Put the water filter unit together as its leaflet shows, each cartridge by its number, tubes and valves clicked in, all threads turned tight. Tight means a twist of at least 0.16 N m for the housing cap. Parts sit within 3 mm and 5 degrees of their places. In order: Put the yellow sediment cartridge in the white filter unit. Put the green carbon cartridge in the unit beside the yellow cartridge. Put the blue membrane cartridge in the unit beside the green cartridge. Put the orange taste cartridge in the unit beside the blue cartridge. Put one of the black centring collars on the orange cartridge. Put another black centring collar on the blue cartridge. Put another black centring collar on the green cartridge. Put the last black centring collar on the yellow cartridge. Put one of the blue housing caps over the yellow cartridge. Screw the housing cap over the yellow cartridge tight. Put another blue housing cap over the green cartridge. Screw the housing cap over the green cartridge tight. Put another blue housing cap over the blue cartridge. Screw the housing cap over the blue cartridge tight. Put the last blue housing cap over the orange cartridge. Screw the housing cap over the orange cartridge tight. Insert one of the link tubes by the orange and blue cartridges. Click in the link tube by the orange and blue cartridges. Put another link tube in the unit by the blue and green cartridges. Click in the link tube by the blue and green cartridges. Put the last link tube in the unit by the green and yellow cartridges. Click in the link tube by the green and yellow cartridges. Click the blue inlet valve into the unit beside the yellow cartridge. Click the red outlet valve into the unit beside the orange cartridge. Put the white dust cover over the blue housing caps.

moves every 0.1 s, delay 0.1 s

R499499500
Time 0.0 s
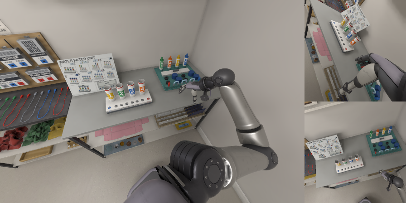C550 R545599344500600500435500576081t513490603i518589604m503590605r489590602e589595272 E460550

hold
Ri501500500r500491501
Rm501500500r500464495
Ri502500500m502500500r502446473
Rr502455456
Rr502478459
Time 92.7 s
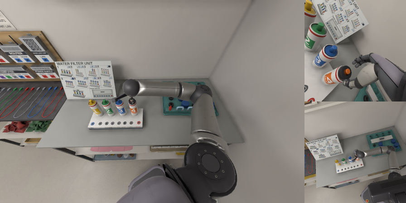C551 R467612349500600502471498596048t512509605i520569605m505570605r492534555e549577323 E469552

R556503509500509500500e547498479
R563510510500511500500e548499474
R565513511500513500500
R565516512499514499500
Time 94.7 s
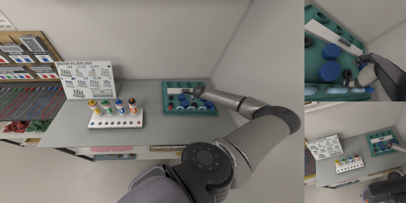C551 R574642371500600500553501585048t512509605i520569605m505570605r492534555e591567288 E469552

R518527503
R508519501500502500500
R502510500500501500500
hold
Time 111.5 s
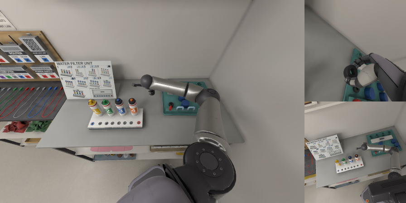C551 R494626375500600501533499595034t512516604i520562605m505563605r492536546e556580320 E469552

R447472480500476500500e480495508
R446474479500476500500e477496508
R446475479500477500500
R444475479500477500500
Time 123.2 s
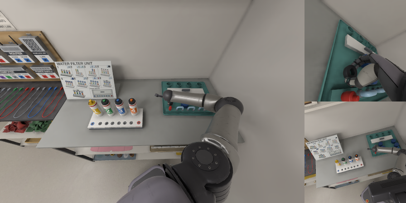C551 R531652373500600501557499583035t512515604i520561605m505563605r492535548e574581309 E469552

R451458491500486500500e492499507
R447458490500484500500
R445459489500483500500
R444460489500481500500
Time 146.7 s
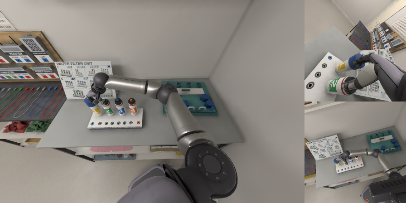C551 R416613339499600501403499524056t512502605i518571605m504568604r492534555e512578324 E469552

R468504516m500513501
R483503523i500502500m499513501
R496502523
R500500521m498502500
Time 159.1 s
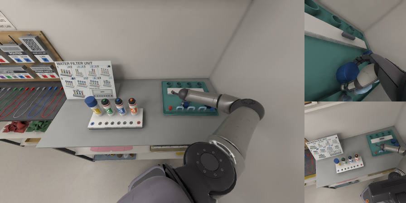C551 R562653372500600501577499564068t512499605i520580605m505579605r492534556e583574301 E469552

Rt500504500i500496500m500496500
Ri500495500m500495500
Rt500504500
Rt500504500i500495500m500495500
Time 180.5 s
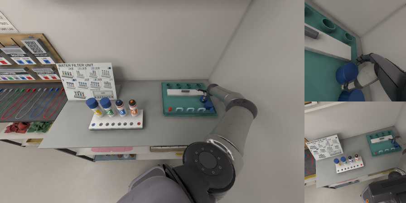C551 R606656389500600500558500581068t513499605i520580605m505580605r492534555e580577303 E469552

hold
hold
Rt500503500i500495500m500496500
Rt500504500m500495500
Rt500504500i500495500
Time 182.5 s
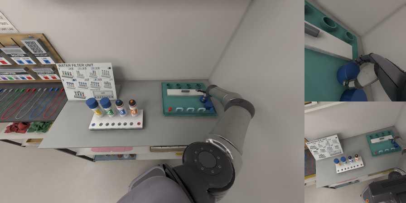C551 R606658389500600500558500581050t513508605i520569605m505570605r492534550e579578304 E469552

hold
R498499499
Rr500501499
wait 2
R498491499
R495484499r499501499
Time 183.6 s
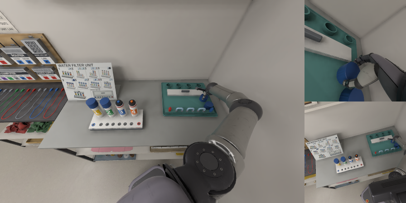C551 R602652388500600500557500582050t513508605i520569605m505570605r491536547e583575301 E469552

R443468486500490500500
R439469485500489500500
R437470485500488500500
R437471485500487500500
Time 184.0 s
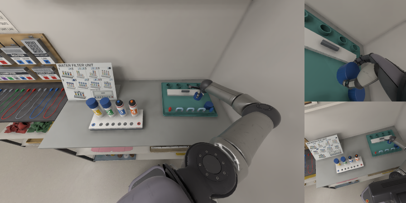C551 R584641384500600500549500587050t513508605i520569605m505570605r491536547e588572293 E469552

R437473485499486500500
R437473484499485500500
R436474484499484500500
R436474485500484501500
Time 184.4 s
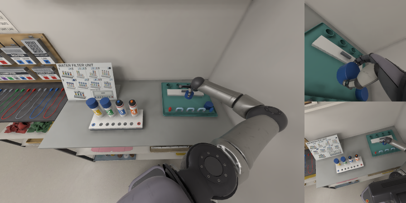C551 R563632378501600500535500594050t513508605i520569605m505570605r491536547e590571291 E469552

R435475485500484501500
R436476484499483500500
R435476484499483500500
R435477484499483500500
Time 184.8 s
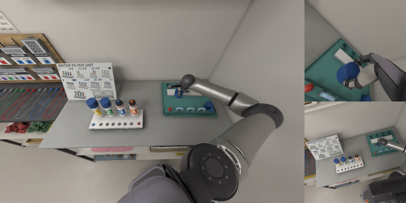C551 R541623373500600500516500599050t513508605i520569605m505570605r491536547e588571294 E469552

R435478484500483501500
R435479484500483500500
R435480484500483500500
R434480484500484500500e474498529
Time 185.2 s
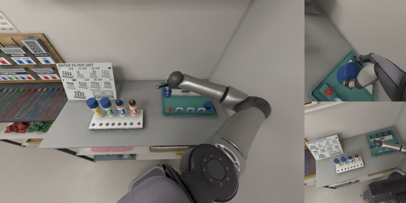C551 R519616368500600500496500600050t513508605i520569605m505570605r491536547e583570301 E469552

R434482484500484501500e470499529
R434483483500484501500
R434484484500485500500
R433486483500485500500
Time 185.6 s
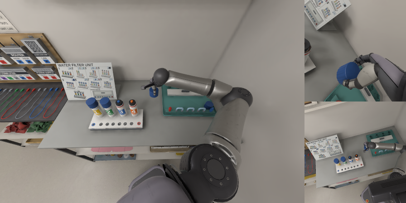C551 R496609362500600500476500597050t513508605i520569605m505570605r491536547e572568311 E469552

R433488483500486500500e455497526
R432490483500487500500
R432493483500488501500
R433497483500489501500
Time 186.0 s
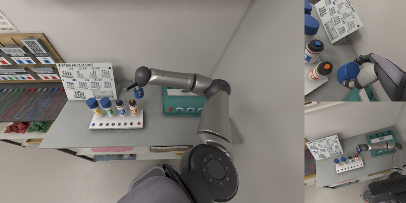C551 R473606357500600500460501592050t513508605i520569605m505570605r491536547e557567321 E469552

R437501484500490501500
R444506485500492500500e454501509
R458510488500495500500e462507506
R472513492e475508503
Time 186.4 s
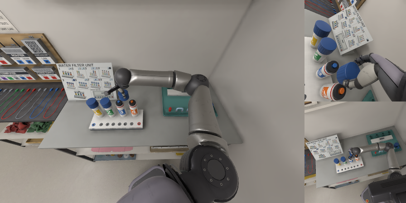C551 R451606351500600499449501586050t513508605i520569605m505570605r491536547e539566326 E469552

R485509495
hold
hold
hold
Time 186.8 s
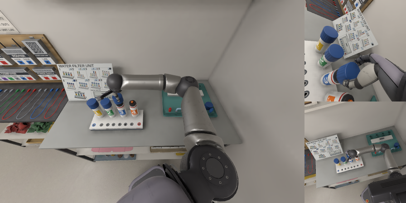C551 R444611349500600499448501585050t513508605i520569605m505570605r491536547e533569326 E469552

hold
Rt502522497
hold
R500500499
hold
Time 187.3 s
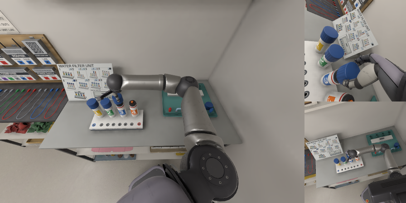C551 R444611349500600499448501585050t513507605i520569605m505570605r491536547e533569326 E469552

hold
R500504497
R500509496
R500513496500500499500
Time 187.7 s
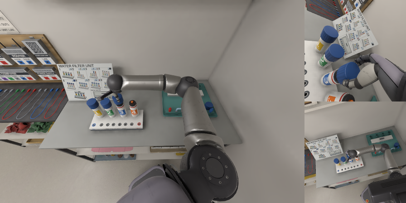C551 R444611349500600499448501585050t514507605i520569605m505570605r491536547e533569326 E469552

R499515498
R499514499
R499513499501501500500
R500509499501507500500
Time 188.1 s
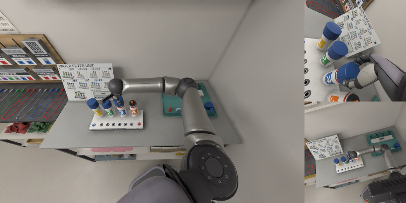C551 R444617349501600499448501585050t514507605i520569605m505570605r491536547e532571326 E469552

R500505499500515500500
R500501499500521500500e486503500
R500500500500524500500
R500500499500524500500
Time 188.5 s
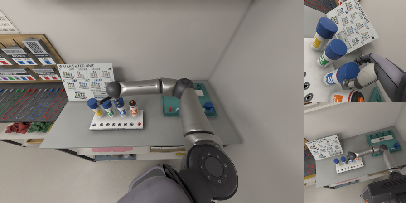C551 R444619349500600499463501593050t514507605i520569605m505570605r491536547e530572327 E469552

R501500499500522500500t500517498i498491499m500491498
R500500499500515500500t500506500i499497500m500497500
Rt500499500i500501500m500501500
Rt500498500i500502500m500502500
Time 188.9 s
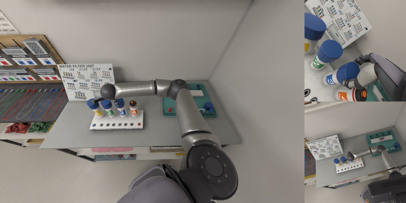C551 R444619349500600500486500599051t514506605i520570605m505570605r491536547e525573326 E469552

Rt500497500i500503500m500503500
R500500499t500496500i500504500m500504500
Rt499496500i500506500m500505500r500499504
Rt499498500i500504500r501498505
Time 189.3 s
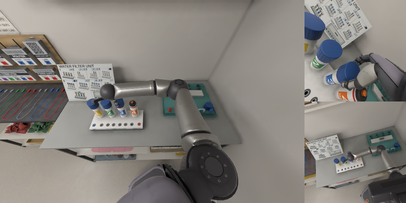C551 R444620349500600499487501599058t514503605i520573606m506574606r491536547e524573326 E469552

R503499498500499500500m500502500r501498506
R518498491500495500500r500499505
R534497483500491500500e541501500
R537497472500488500500r500500502e545501498
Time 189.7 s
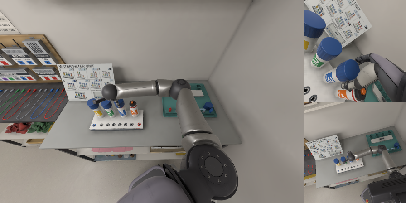C551 R448619348500600499483501599063t513501605i520578605m506577606r492534554e527572326 E469552

R527499463500487500500e534502497
R502499458500486500500i500493501e510500499
R479500461501485500500i501492501e488501501
R460500474500484500500i502495501e472502502
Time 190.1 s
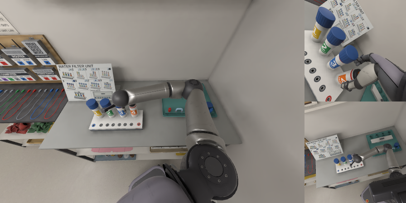C551 R455619337500600500470500595062t513501605i516576605m505577606r492534555e537572326 E469552

R453501493500484500500i503500500
R460503515500485500500i502502500
R475504533500486500500m501509501
R499504543i500503500m500511500
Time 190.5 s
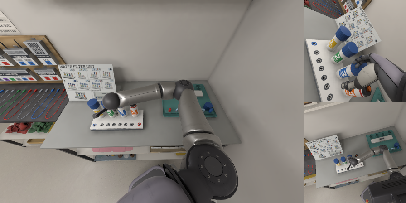C551 R442620335500600501453499588058t513501605i520574606m506570605r492534555e530574327 E469552

R521502545500495500500m499510500e525502499
R540502533500499500500m498506500e539502497
R549500514m497499500e547503494
R543500488m498497500
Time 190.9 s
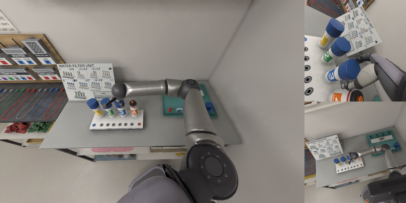C551 R449619347500600500447500585068t513502605i521583605m506582605r492534555e536572326 E469552

R529500468i499491501m499495500
R502500456i501490501
R478500455i502490501
R457500468i504495500e458503507
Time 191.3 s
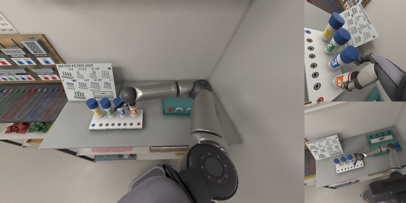C551 R457619339499600501448499586061t513501605i516573605m505578605r492534555e545572324 E469552

R449501488i503501500m501500500e451504506
R455503513i501503500e460504503
R469504532i500504500m502511501e475503501
R489504535i500504500m501513501
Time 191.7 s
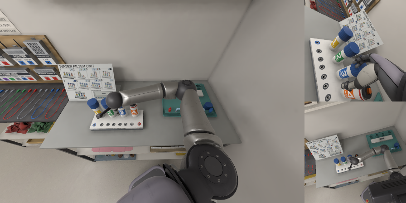C551 R443620336500600501447499585057t513502605i520573606m506568604r492534555e532574327 E469552

R504503529m499513501
R513502520m498507500
R514499514m498502500
R514499513m497498500
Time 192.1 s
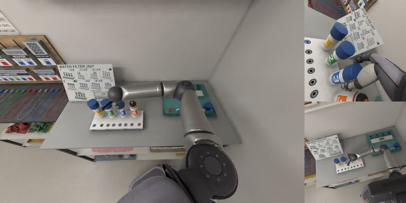C551 R443622344500600500447500585066t513502605i520577605m507584605r492534555e531574326 E469552

R515499511i499499500m498497500
R527500507m499495500
R538500498i498497500m500495500e537502494
R537499480i498494501m501496500e536503493
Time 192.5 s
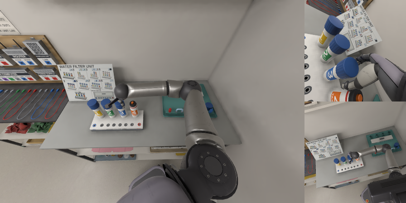C551 R450622348500600500447500585067t513501605i521582605m505580605r492534555e538574326 E469552

R527498465i499491501
R517492463i500489501
R510487474i501489501
R505486505i501497501
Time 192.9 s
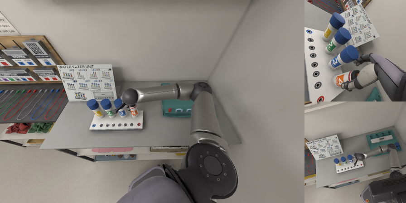C551 R459621339499600501448499585062t513501605i519575605m505577605r492534555e547574324 E469552

R502491531i501502500
R495496536i501504500
R488499525
R484500513
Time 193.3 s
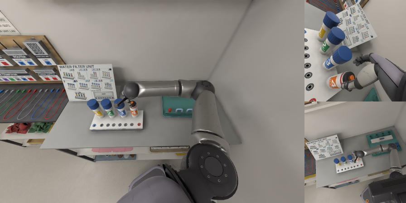C551 R460618347500600500447500585062t513501605i520575605m505577605r492534555e549572323 E469552

R483500508e484504504
R484501508
R482502507
R474507499
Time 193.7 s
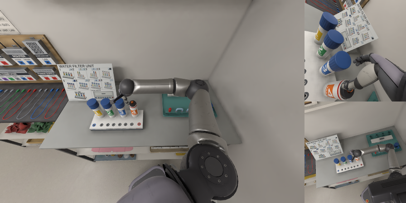C551 R454617351500600500447500585063t513501605i520576605m505577605r492534555e543572325 E469552

R467513490
R473512488
R485507492
hold
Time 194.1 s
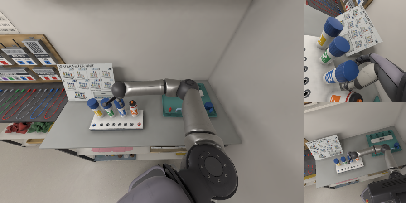C551 R445621349500600500447500585063t513502605i520576605m505577605r492534555e535573326 E469552

hold
R500499499
hold
Rt500504500i500496500m500495500
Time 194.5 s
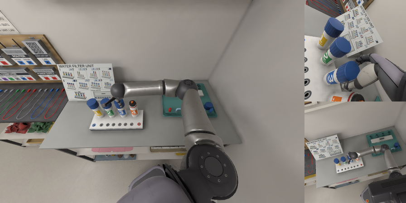C551 R445621349500600500447500585063t513502605i520576605m505577605r492534555e533573326 E469552

hold
Ri500496500m500495500
Rt499504500i500496500m500495500
Rt499504500i500496500m500498500
Rt500501500i500499500m500500499
Rt500504500i500499500m500498499
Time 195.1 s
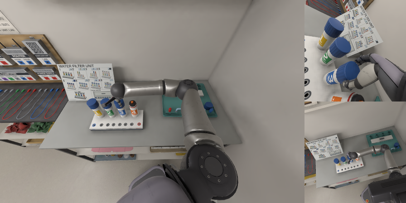C551 R445621349500600500447500585054t513506605i520572605m505572605r492534555e533573326 E469552

Rt501510500i500496500m500494499r500500498
Rt501515499i500493500m500492499
Rt501514499r500500497
R499499498500504500500t501514499i499492499m500492499
R499499499500512500500r500500498
R499499499500519500500r500500498e486503500
R500499499500524500500r500500498
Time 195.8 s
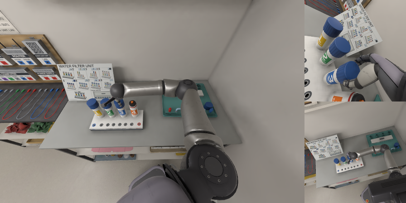C551 R445621349500600500451500587051t512507605i520571605m506571605r492534552e532573326 E469552

R500499498500525500500
R500499498501525500500t505514499i499493500m499492499r500500498
R500499498501522499500
R501499499500516499500t508514499r500501498
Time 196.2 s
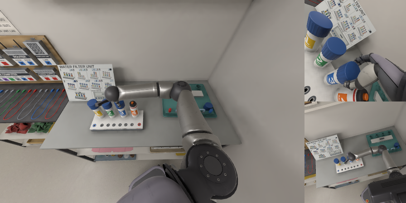C551 R445623349500600500477500597051t509507604i521570605m506571605r492534550e527575326 E469552

R500499499500511500500
R500499499500499500500
Rt509514499i497493500r500501499
hold
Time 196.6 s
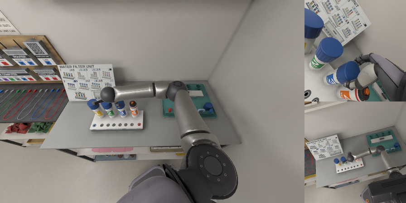C551 R445623349500600500491500600051t510507604i521570605m505571605r492535548e523575326 E469552

R499499498
hold
Rt507512499i499493499m500494499r500501500
Rt503505500i499497500m500497500
Rt500499500i500501500m500501500r500499500
Rt500498500i500502500m500502500r500499500
Rt500497500i500503500m500503500
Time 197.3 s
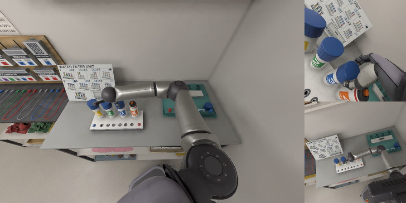C551 R445623348500600500487500599052t511507604i520572605m505571605r492536547e524574326 E469552

Rt501496500i500504500m500504500
Rt501494500i500506500m500506500r500499503
Rt501496500i500504500r500499504
Rr500498505
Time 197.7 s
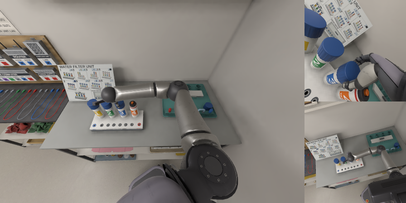C551 R445623348500600500487500599061t512503605i520576606m505576605r492535548e524574326 E469552

Rr500499505
Rr500500504
R500492499
R500483499t501499500i500501500m500501500
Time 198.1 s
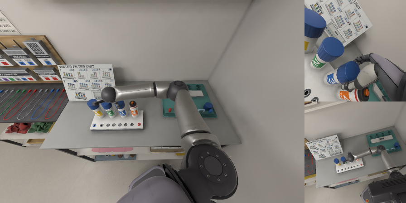C551 R445623348500600500487500599066t512500605i520578606m505579605r492533554e524574326 E469552

R502478499r500500501
R506479500
R517484501500501500500t500499500e516496501
R530489503500502500500e528499500
